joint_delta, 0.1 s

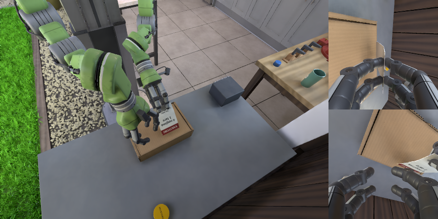R joints -15 6 57 57 139 133 30, 583 -29 989, 21 21 -96, -49 87 8, 28, tips 19 -22 146, 18 22 147, -18 22 147, -18 -22 146. L joints -31 -34 39 108 130 73 12, 511 66 966, 85 0 -53, 53 0 85, 0, tips 18 7 146, 18 -5 146, -18 -6 145, -18 6 146. Torso joints 732. Base. Camera 786 -82 1449, -46 27 -85, 47 88 2

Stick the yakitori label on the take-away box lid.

R497500500500497500502499t500500500i500500499m500500500r500500500 L504497499503505497499500t500491496i500510496m501508497r501486493 B505475500
